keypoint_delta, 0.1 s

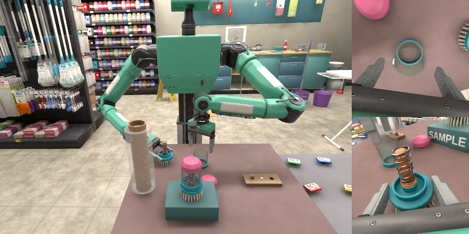R -65 537 828, 82 29 -50, -52 1 -85, 75. L 96 477 795, -1 100 -1, -80 0 60, 92. Camera 573, -1 38 92, 100 3 0

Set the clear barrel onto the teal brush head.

R500500500497502495503501504 L500516499
